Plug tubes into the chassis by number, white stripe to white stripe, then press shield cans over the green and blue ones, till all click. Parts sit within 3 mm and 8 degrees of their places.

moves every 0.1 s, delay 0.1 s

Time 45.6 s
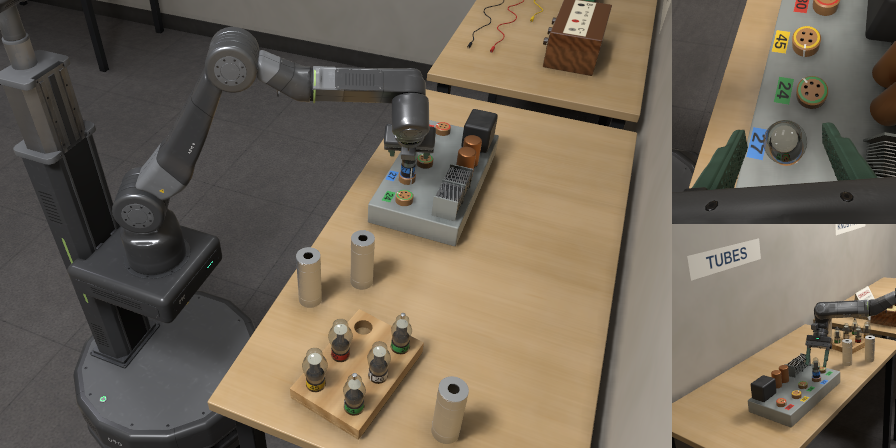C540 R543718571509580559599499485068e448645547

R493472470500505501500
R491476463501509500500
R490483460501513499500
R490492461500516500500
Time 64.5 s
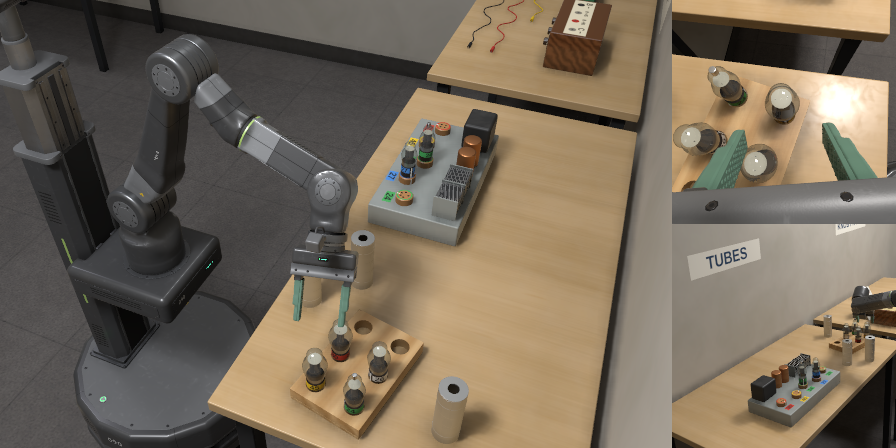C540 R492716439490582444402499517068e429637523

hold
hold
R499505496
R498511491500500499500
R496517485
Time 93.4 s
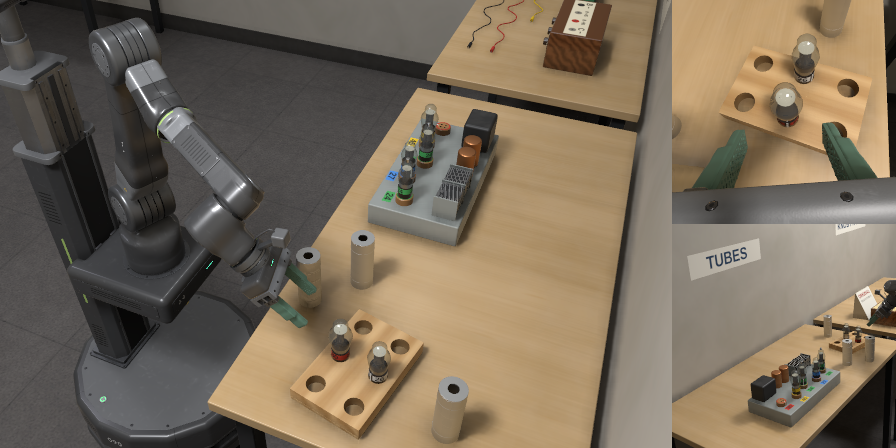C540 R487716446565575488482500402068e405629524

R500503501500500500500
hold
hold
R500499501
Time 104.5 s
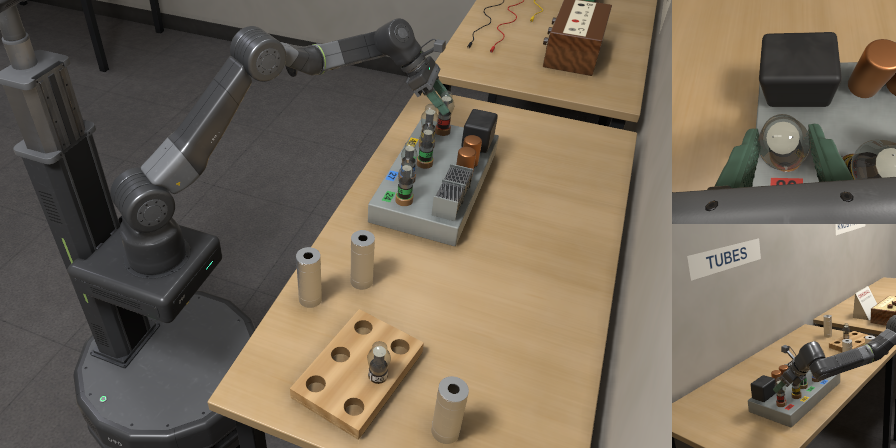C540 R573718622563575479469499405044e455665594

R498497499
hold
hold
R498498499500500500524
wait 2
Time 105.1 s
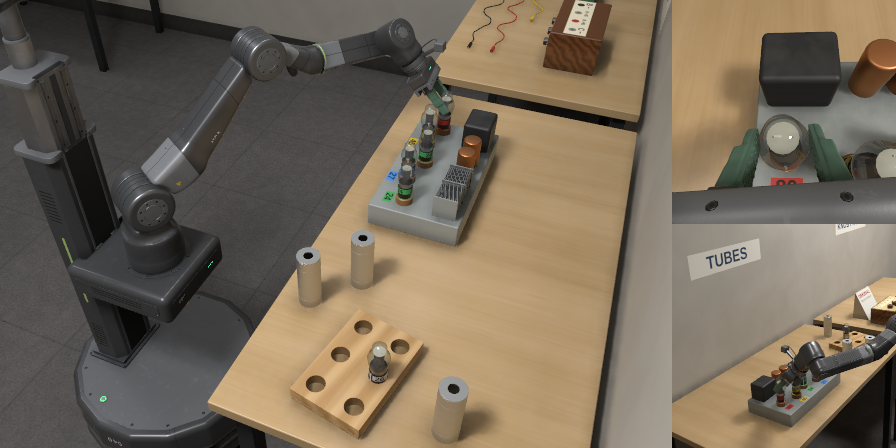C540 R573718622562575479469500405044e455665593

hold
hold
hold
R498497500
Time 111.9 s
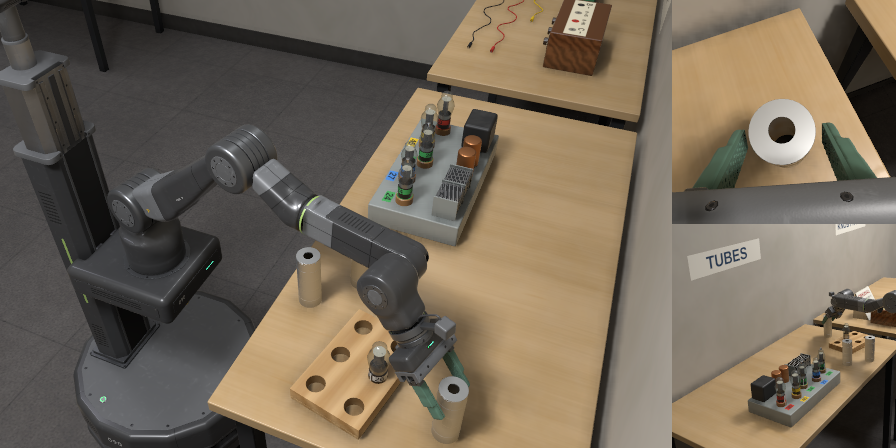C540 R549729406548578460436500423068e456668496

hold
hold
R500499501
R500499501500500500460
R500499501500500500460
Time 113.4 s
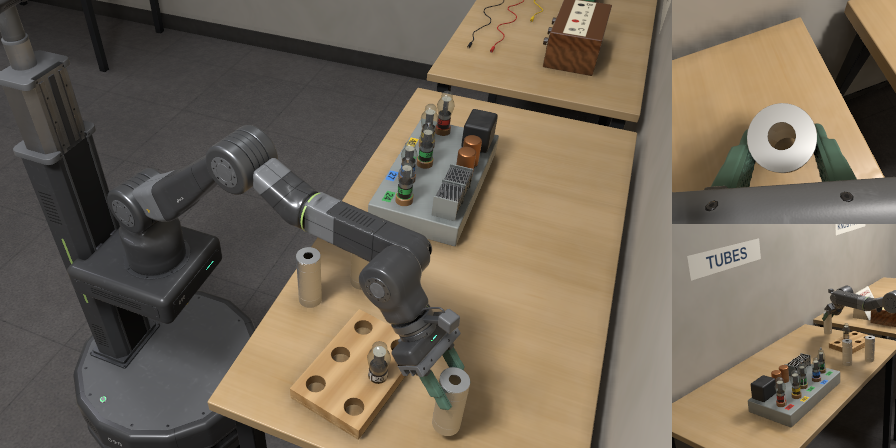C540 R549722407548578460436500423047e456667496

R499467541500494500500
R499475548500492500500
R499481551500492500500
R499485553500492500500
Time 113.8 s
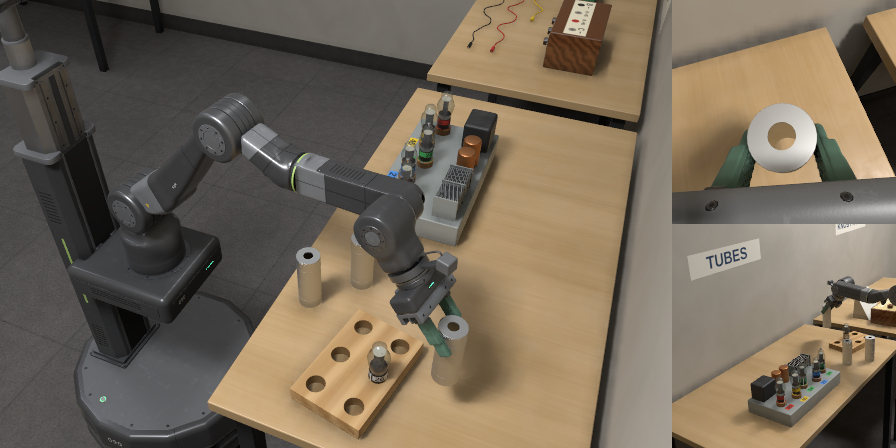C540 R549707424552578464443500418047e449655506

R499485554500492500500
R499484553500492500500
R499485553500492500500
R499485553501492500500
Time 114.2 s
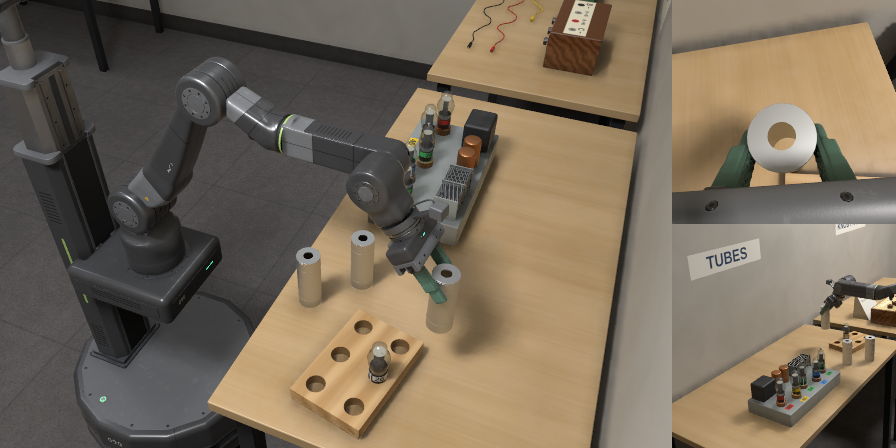C540 R548700447556577471454500411047e441644519

R499484553501492500500
R498484552500492500500
R498485552500492500500
R499485553500491500500
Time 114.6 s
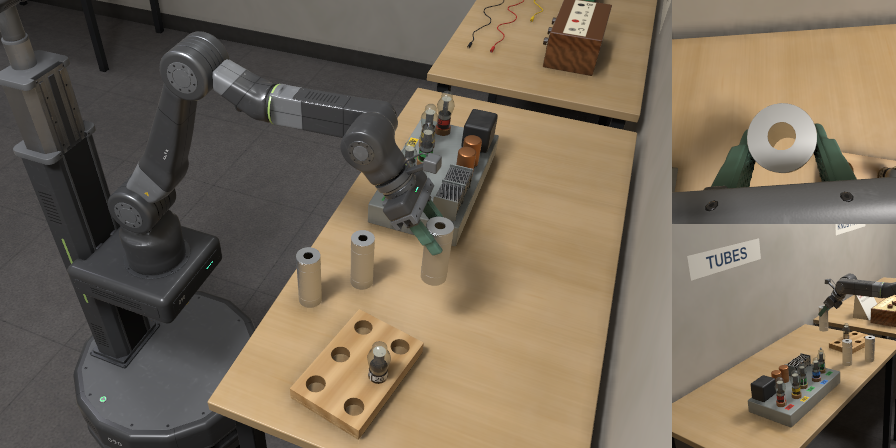C540 R547694471559577478465500406047e433637529

R499485553500491501500
R498485552501492500500
R498485552501492500500
R498484553500492500500
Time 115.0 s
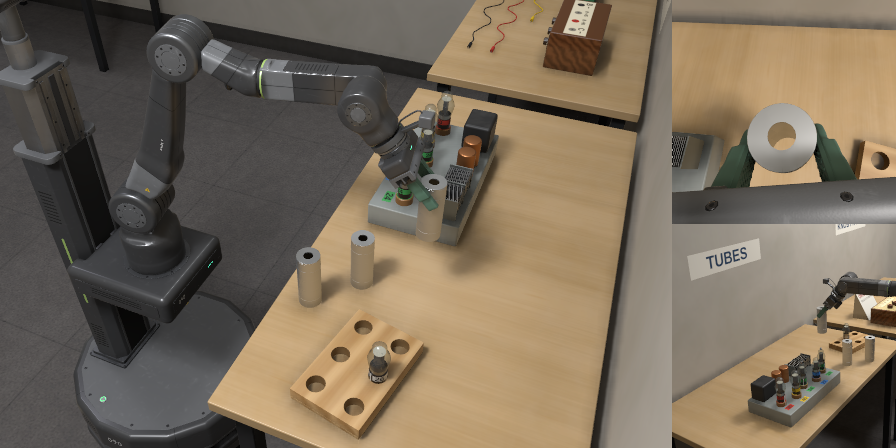C540 R547688494561578486477500403047e425633537

R499485553500492500500
R499485553500492500500
R498485552500492500500
R498484552501491500500
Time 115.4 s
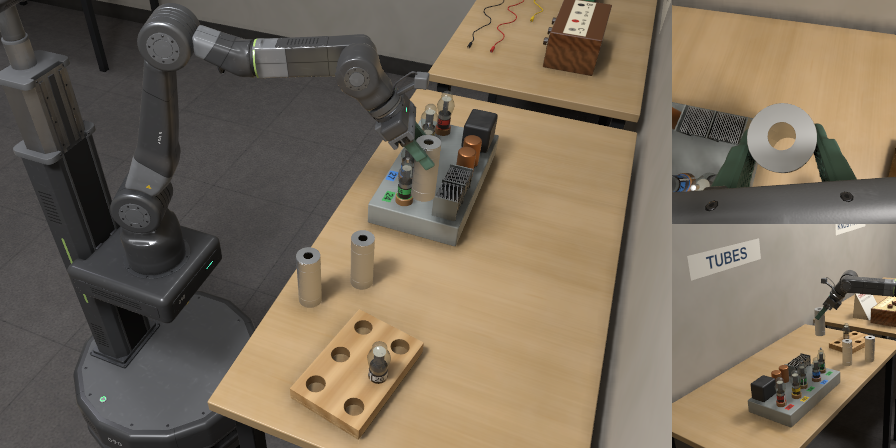C540 R546681518562578493489499401047e420631544

R498484552501491500500
R498485552500492500500
R498484553500492499500
R498484553501492500500
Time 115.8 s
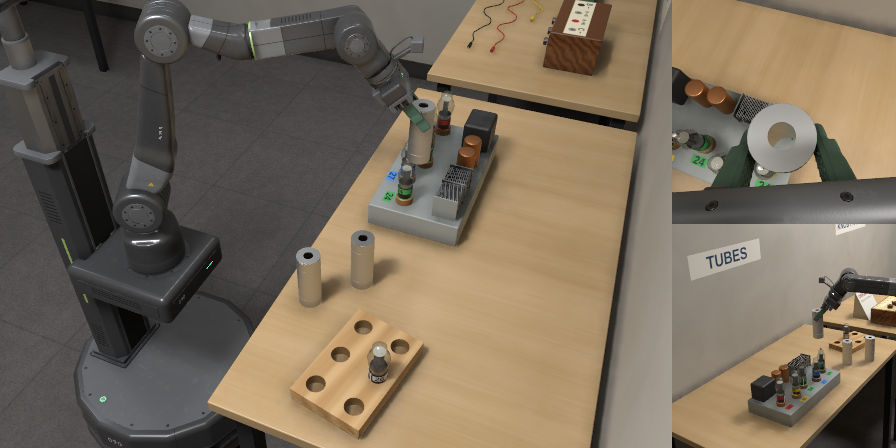C540 R545674544563578502503499400047e416629550

R498487551501492500500
R498498546500492500500
R498509538500494500500
R499516523500496500500
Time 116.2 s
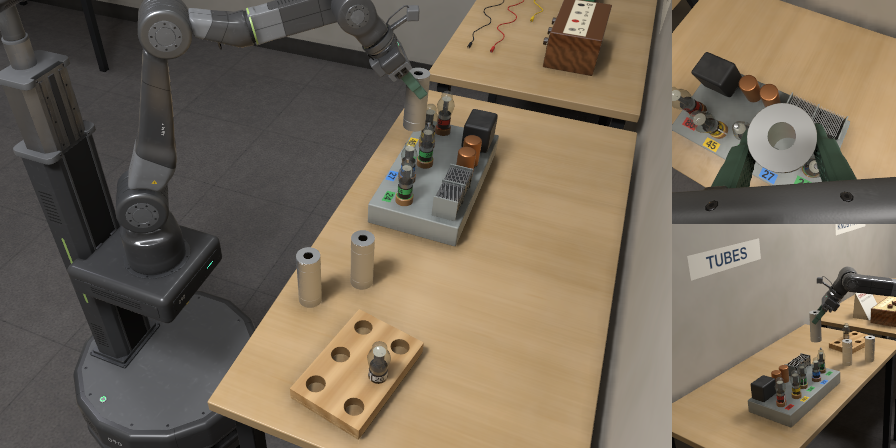C540 R545670564562578508514500401047e416630553

R499518509
R499514501
R499509500
R499505499
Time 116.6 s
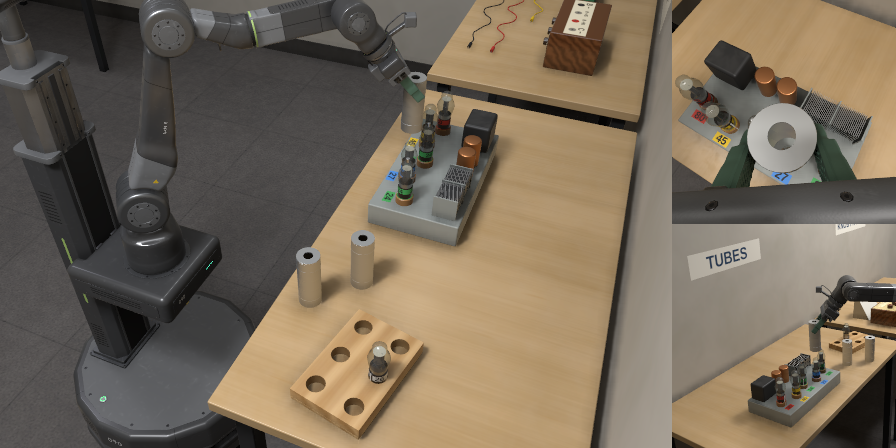C540 R545678570562578511518500402047e417630555

R499501499
hold
hold
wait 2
R498499498
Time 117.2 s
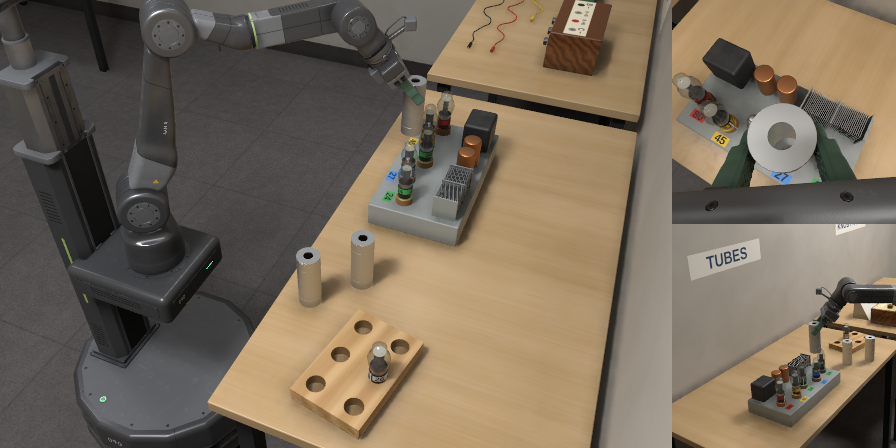C540 R545679570562578511517500402047e417630555

hold
R498499498
hold
hold
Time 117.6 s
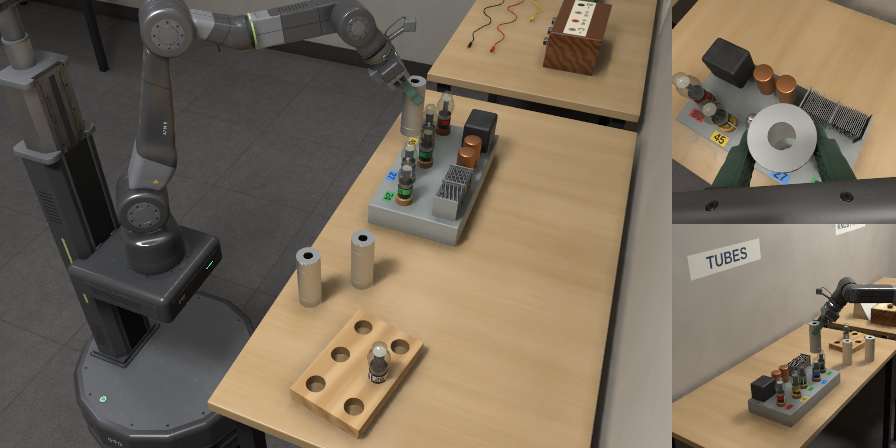C540 R544679570562578511517500402047e416630554

R499508500
R499517500
R498526500
R498532499
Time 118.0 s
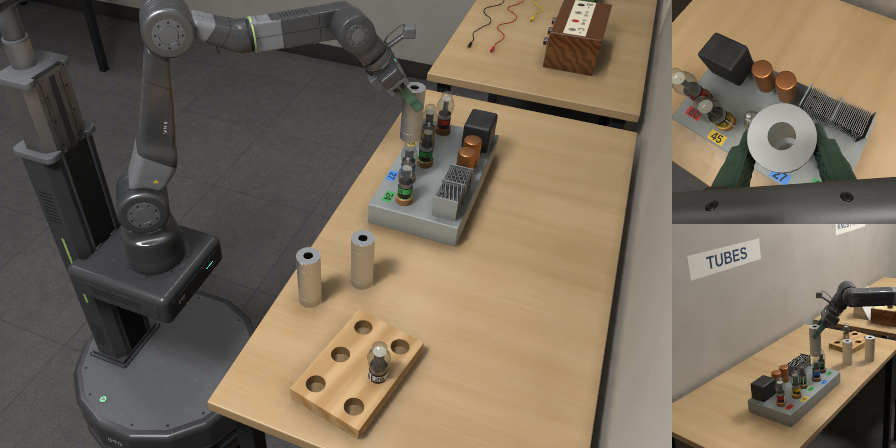C540 R545684570562578511517500402047e417630554

R499536499
R499536499
R499532500
R498526500
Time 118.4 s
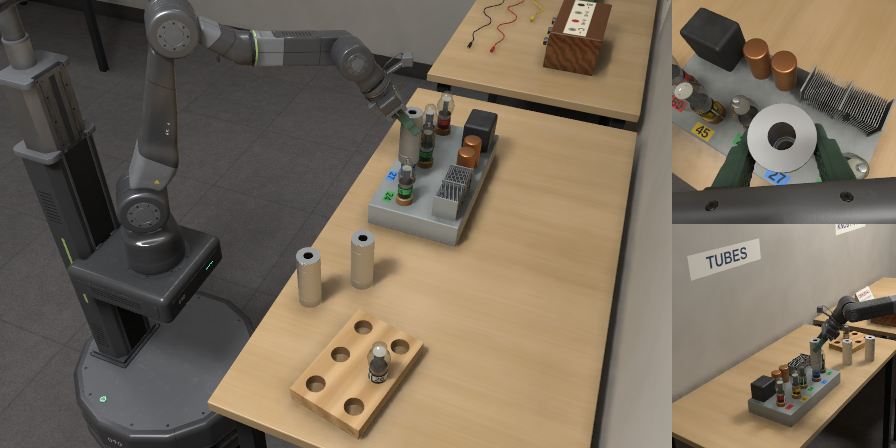C540 R544701570562578511517500402047e419631555

R498520500
R499515499
R499512499
R499510499
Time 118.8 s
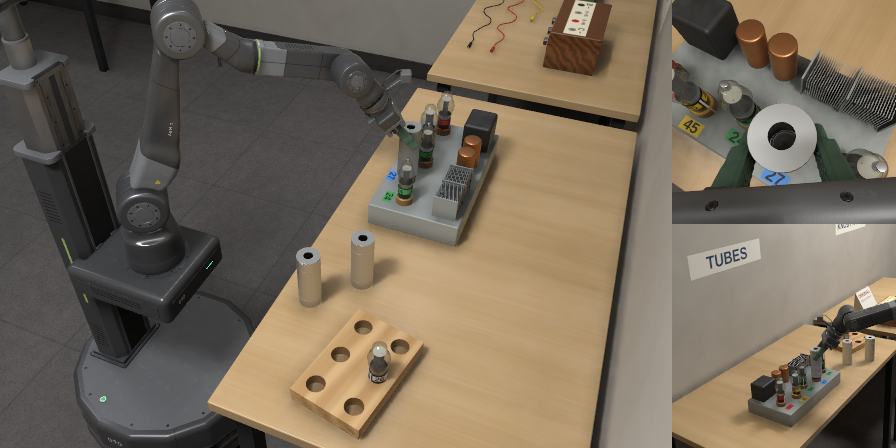C540 R544709570562578511517500402047e422632556

R499510499
R499511499
R499510499
R499508500
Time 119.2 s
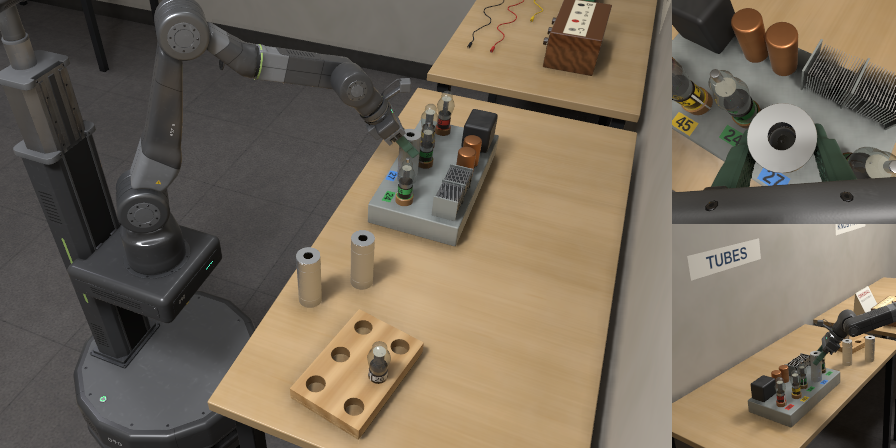C540 R545714570562578511517500402047e423632556

R500511500
R501514500
R501518499
R501519499
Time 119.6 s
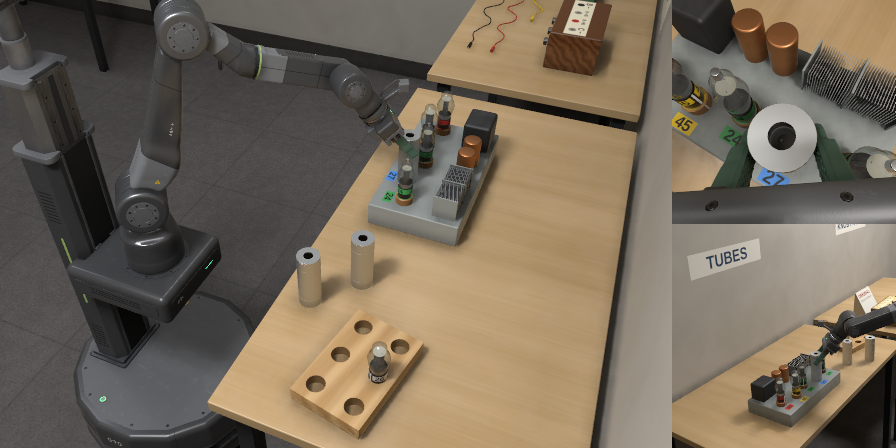C540 R544714570563577511518500402047e424632556

R501515499
R499508499
R498503499
R497498499
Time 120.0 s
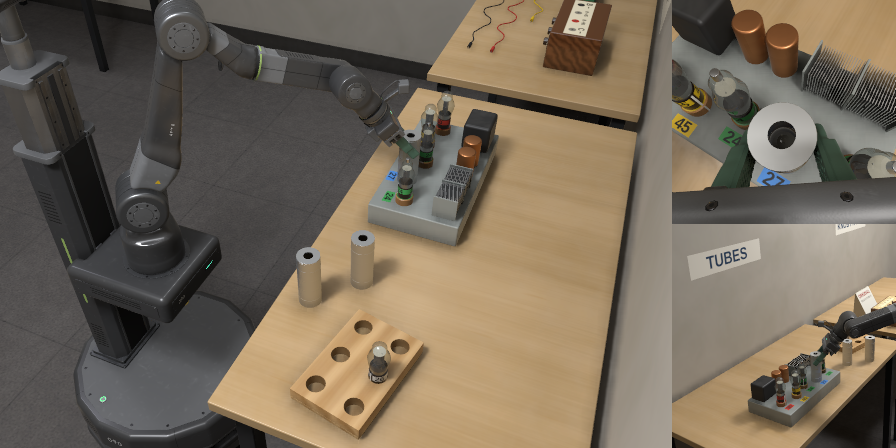C540 R545715570563576511518500402047e424632556

R497497499
hold
hold
R498499499500500500500
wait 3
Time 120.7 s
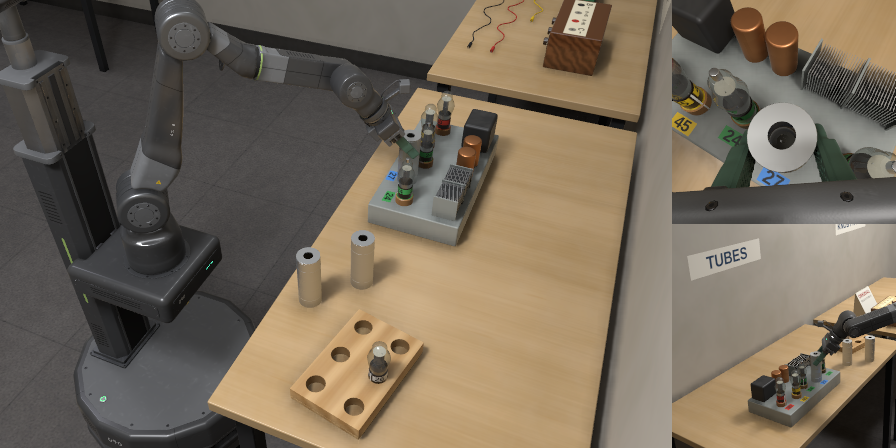C540 R545715570562577511517500402047e423632556

R499499499
hold
hold
hold
R499499499500500500521
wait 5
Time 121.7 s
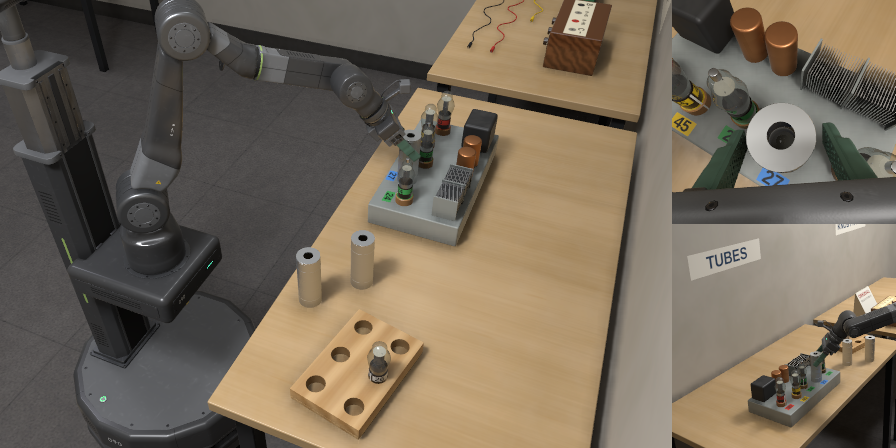C540 R545715570562577511517500402068e423632556

R497497500
R492491499500500501500
R486482497
R479473495
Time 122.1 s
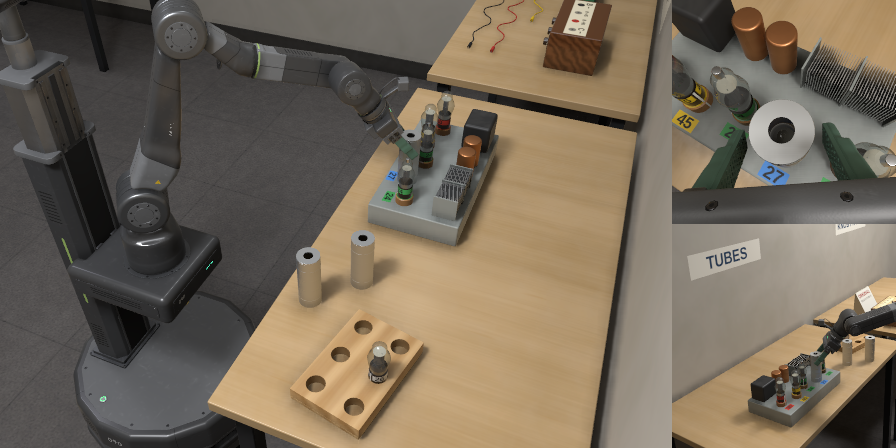C540 R543712569562578511517500402068e422632556

R473470491
R470476479500504501500
R469486466501508501500
R471496457500510500500
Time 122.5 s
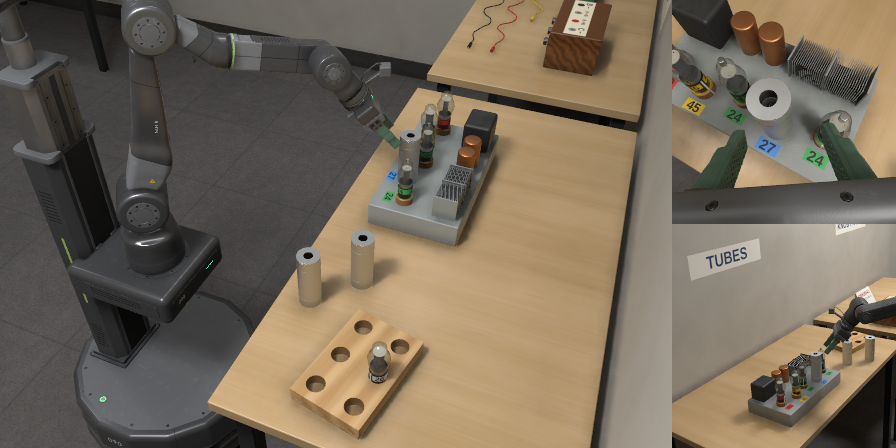C540 R531701562562578508513500401068e409628552

R473503453500511500500
R474506451500511501500
R474506450500511501500
R473505451500512501500
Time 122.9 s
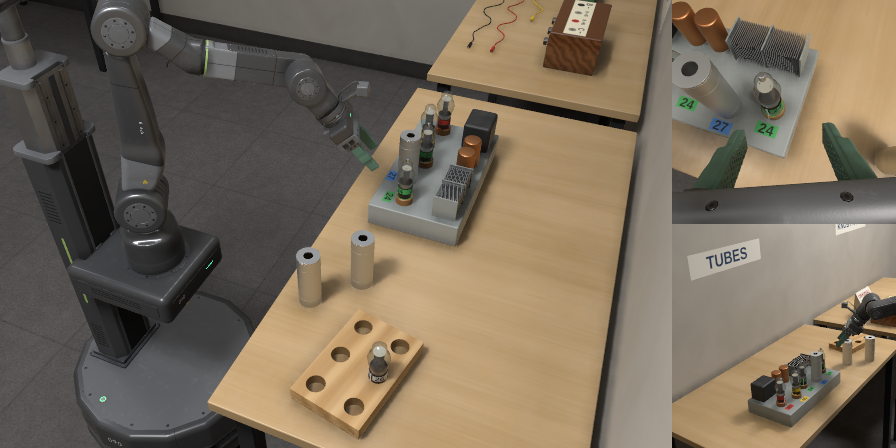C540 R519702541562579499497501400068e397626547

R473505451499512501500
R474506451499512501500
R475507452500512501500
R477508455500511501500
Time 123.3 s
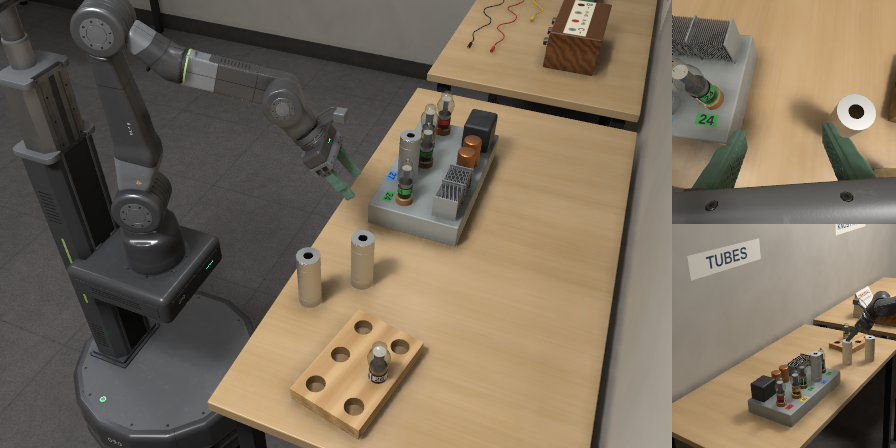C540 R508705519560579488479500402068e390625546

R480511460500509501500
R487513471500507500500
R493514481499505500500
R498512490
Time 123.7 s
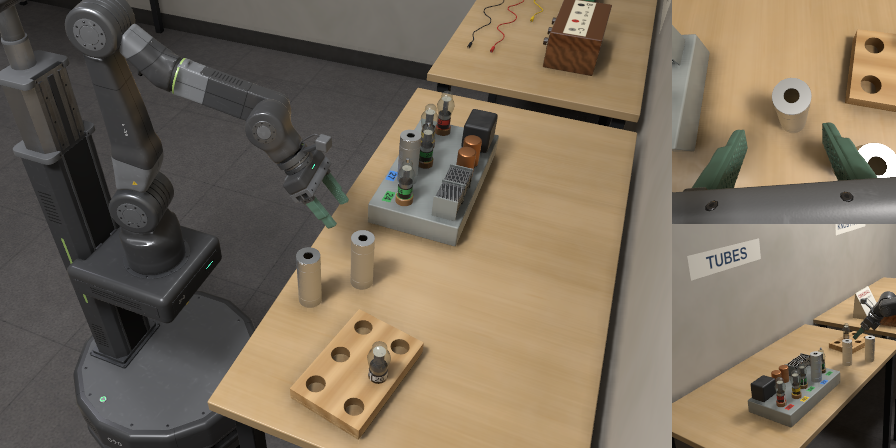C540 R501710504557580481467501406068e389625545

R500508496
R500504499
hold
hold
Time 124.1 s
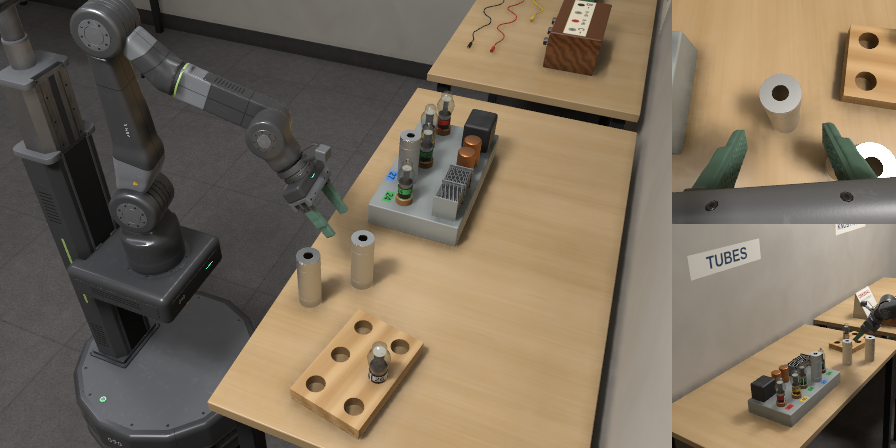C540 R501714502557580479466500406068e391625545

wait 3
R501500501
hold
R500500501
hold
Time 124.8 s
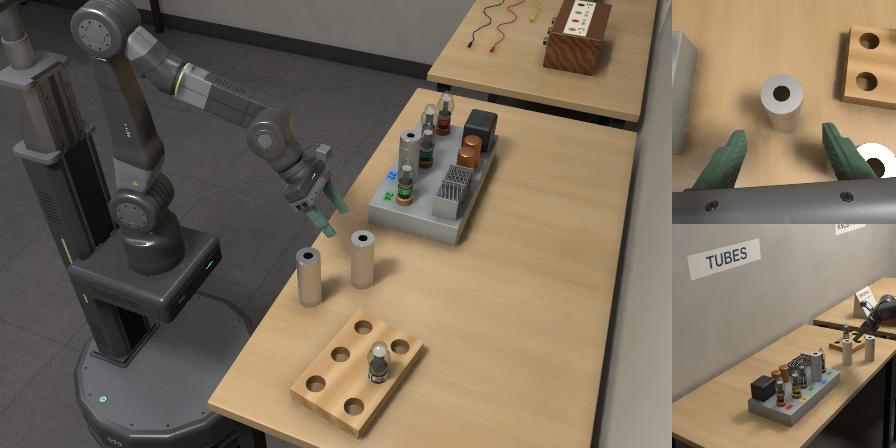C540 R501714502557580479466500406068e391625545

hold
R504504498
R509510496
R515517495
R519521493
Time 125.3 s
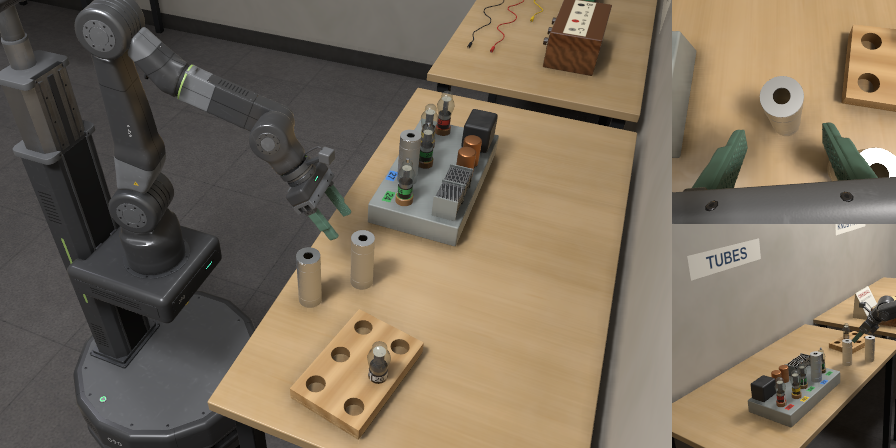C540 R503716502557580479466500406068e394625544

R519522493
R517520493
R513515494
R510511496
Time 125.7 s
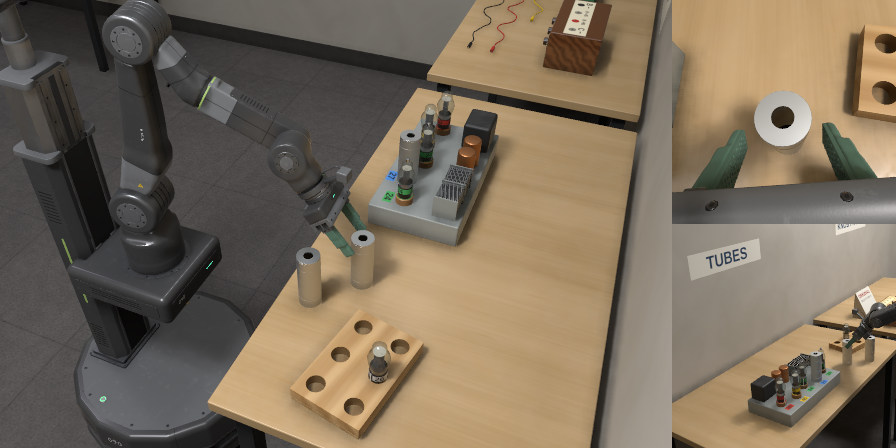C540 R511725499557580480466500406068e408627541

R506508498
R504505498
R502502499
hold
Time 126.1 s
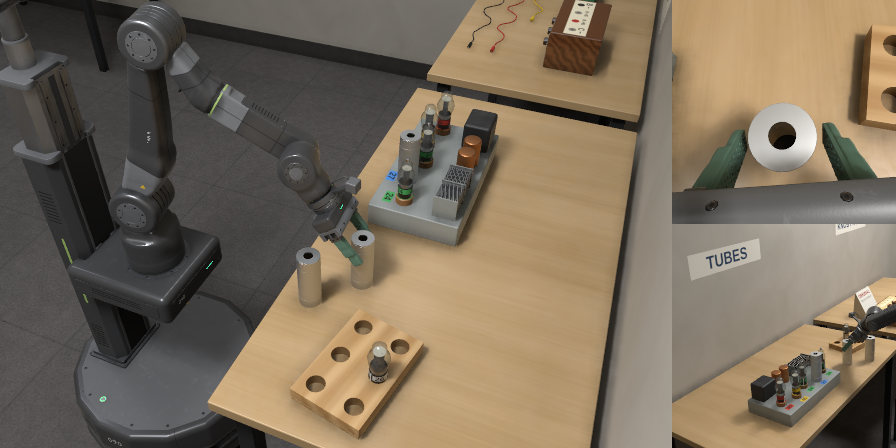C540 R515729497557580479466500406068e413629540

hold
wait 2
R499499500500500500460
R499499500500500500460
R499499500500500500460
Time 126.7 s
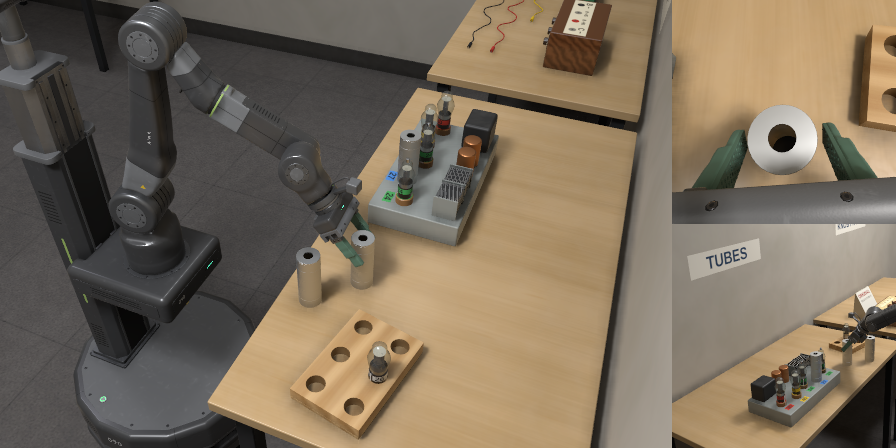C540 R515729497557580479466500406068e414629540

R499500500500500500460
R499500500500500500460
R499500500500500500490
R499498500500500500490
R500491500500500500490
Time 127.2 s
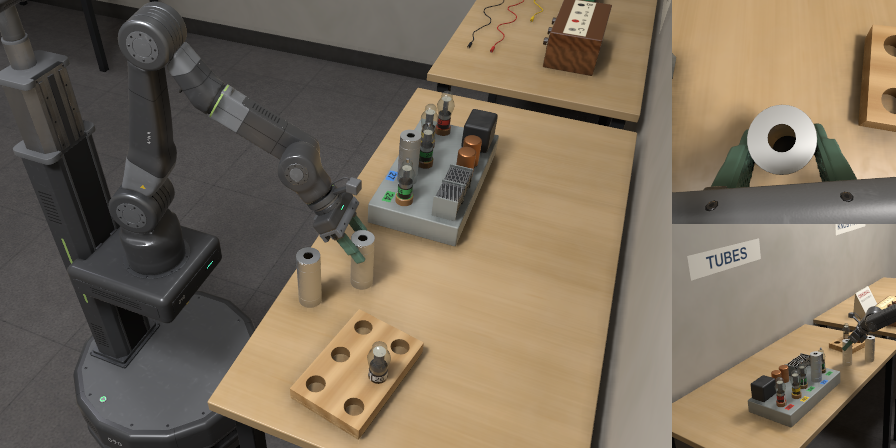C540 R515729497557580480466500406047e413629540

R500482501
R501469504500499500500
R504460509500497500500
R509457517500494500500
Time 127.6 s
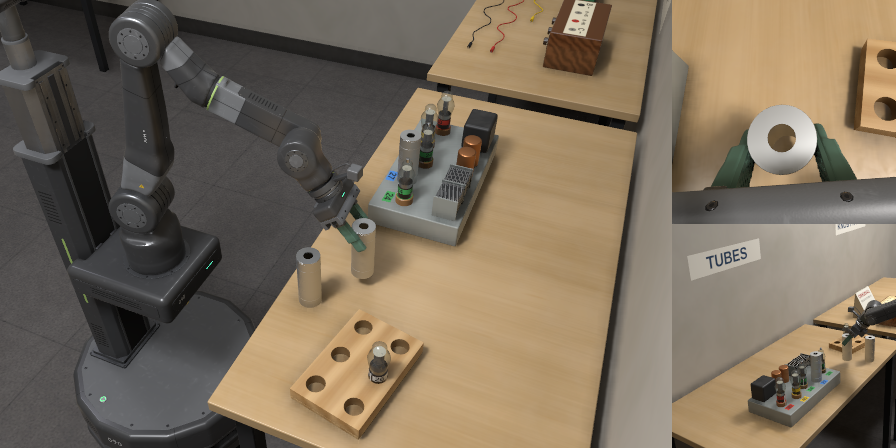C540 R516719498557580480467500406047e409628541

R513459525500492500500
R516463533500489500500
R518467537501487500500
R520469539501487500500
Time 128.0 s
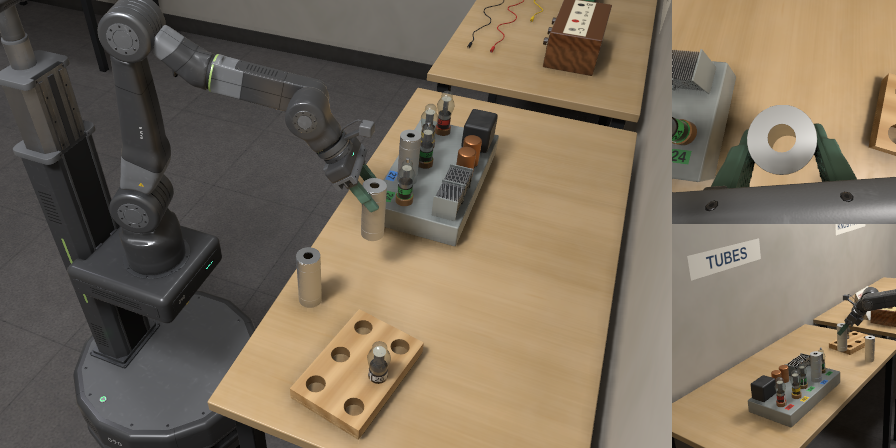C540 R522702511559580488481500402047e403627543

R520470539500487499500
R520470539500487499500
R520470539500487500500
R520471539501486500500
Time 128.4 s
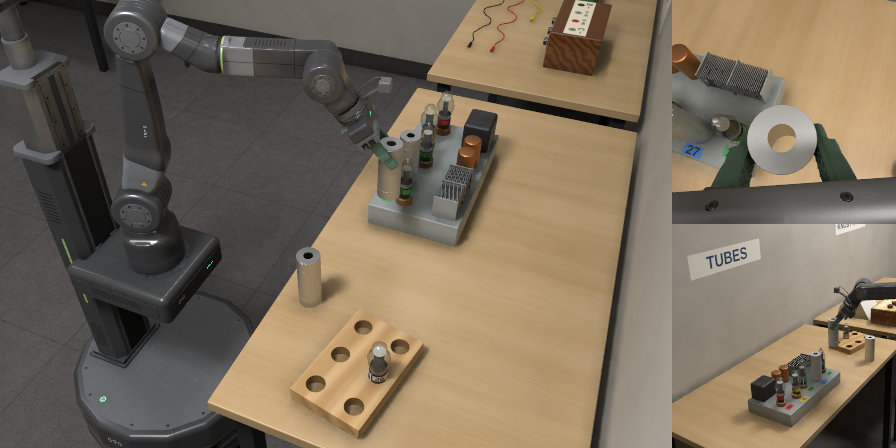C540 R531689528560580500501500400047e405627545

R519471538501487500500
R518472535500488500500
R516478532500489499500
R510492522501492499500
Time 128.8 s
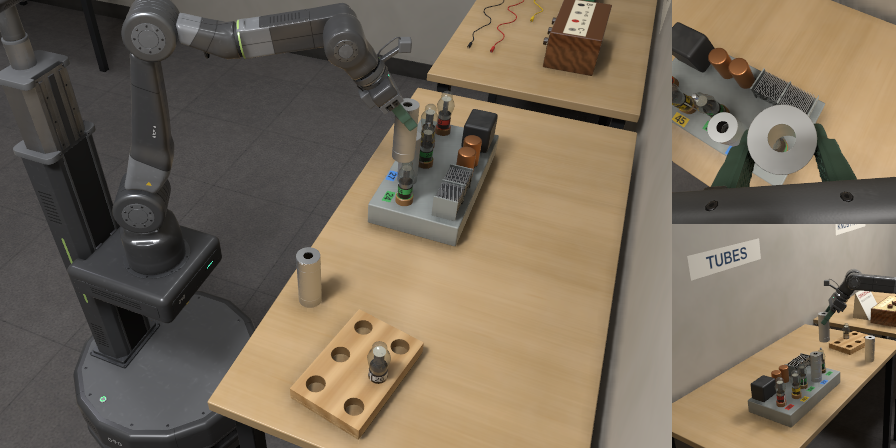C540 R540676547558580513522500402047e413629548

R505505512501496500500
R502508504500498500500
R500508501
hold
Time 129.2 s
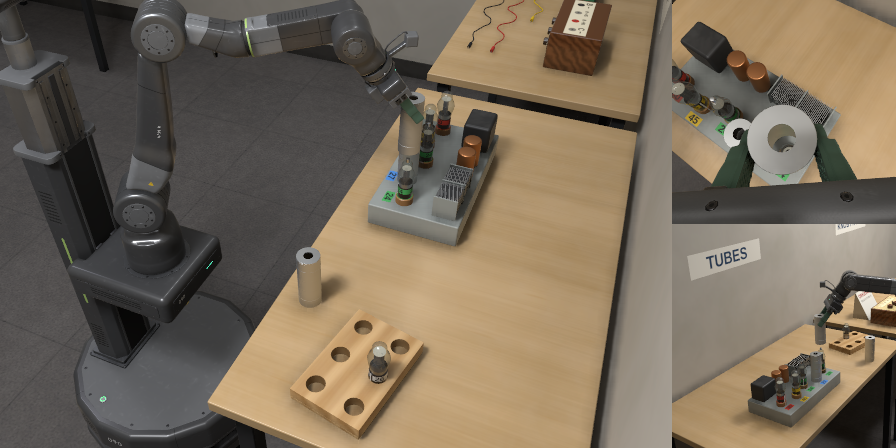C540 R542678550558580516526500404047e415629548

hold
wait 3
R498499499
hold
hold
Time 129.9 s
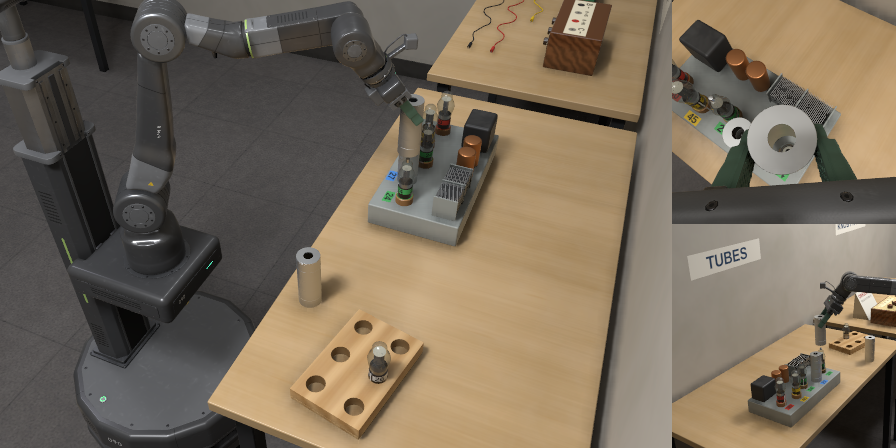C540 R541679550558580516526500404047e415629548

hold
R498508499
R498518499
R499526499
R499532500
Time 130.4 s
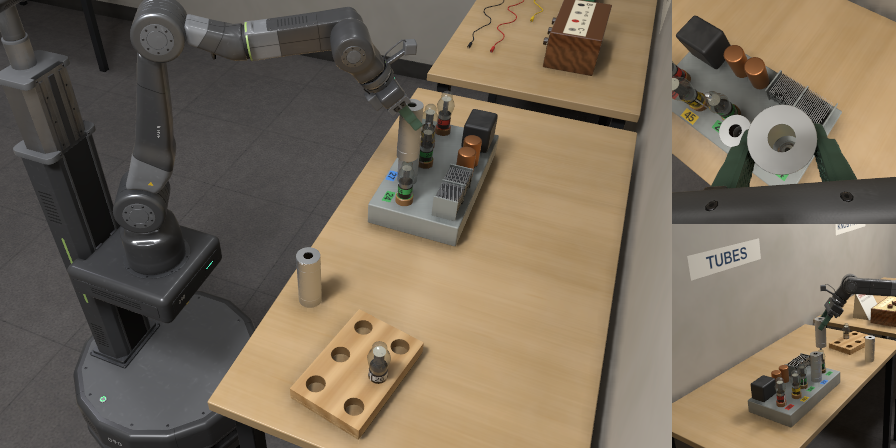C540 R541683550558580516526500404047e415629548

R499536500
R499536500
R498531499
R498526499
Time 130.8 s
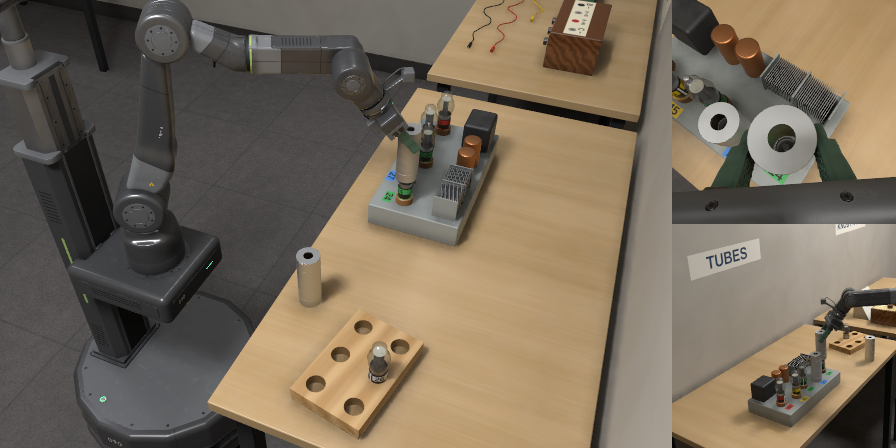C540 R541699550558580516526500404047e417630549

R499520500
R499515500
R498512500
R499510500
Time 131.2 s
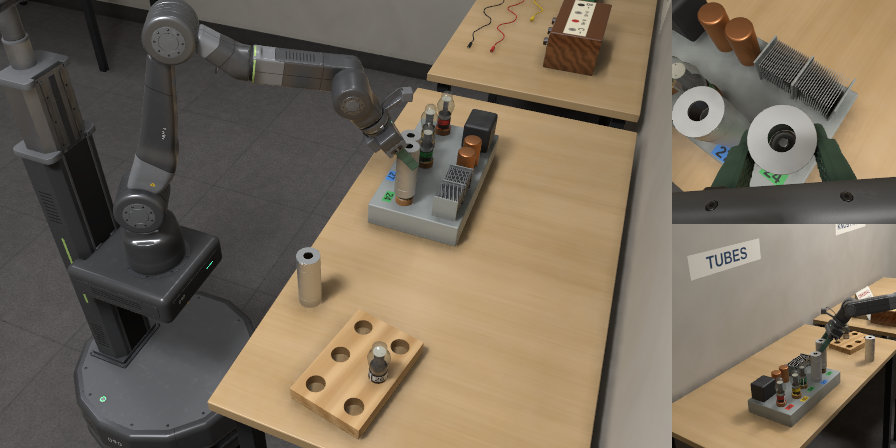C540 R541709550558580516526500404047e420631549

R499511500
R499511500
R499510500
R500508500
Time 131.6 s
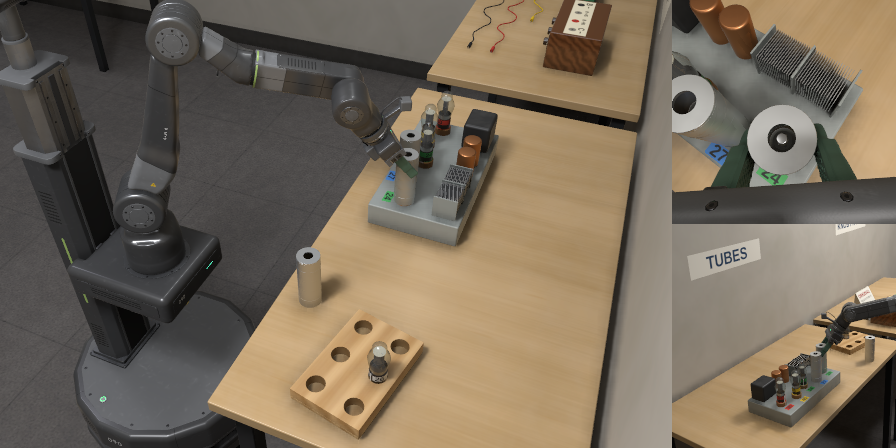C540 R541714550558580516526500404048e422631549

R500511500
R501514500
R501518500
R501520500
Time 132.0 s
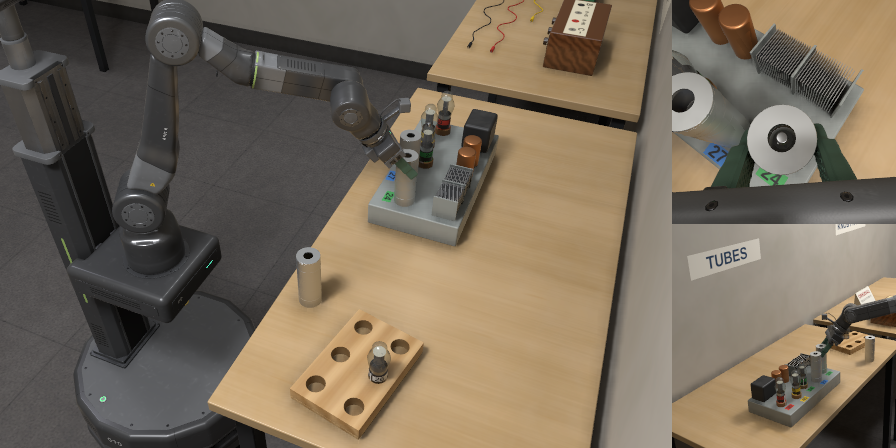C540 R541714550559579516526500404048e422631549

R500515500
R500508499
R499503499
R498498499
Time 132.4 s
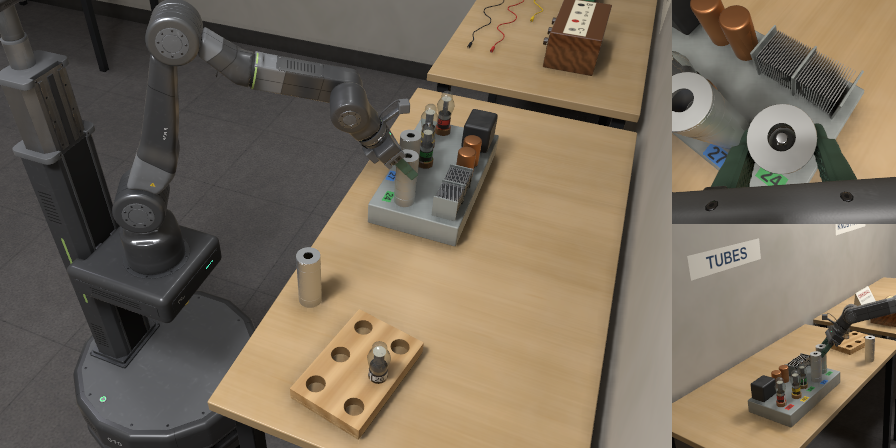C540 R541715550560578517527500404047e422631549

R498497499
hold
hold
R499499500500500500500
hold
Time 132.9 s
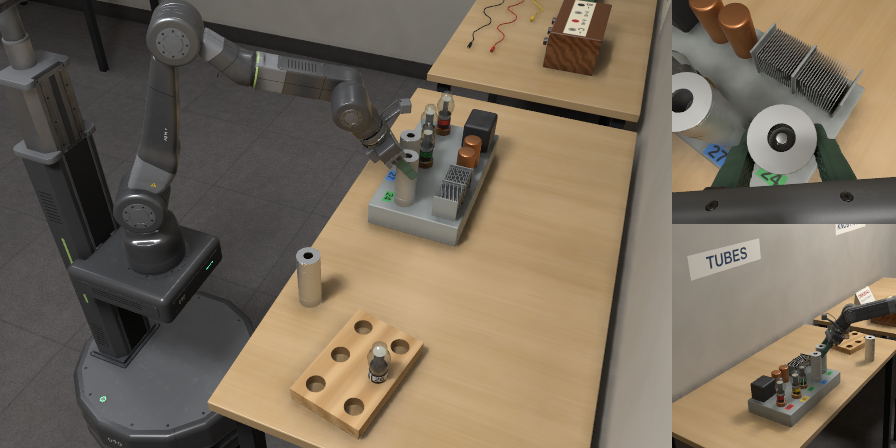C540 R541715550558579516526500404047e422631549

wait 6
R499499500500500500520
hold
hold
hold
hold
hold
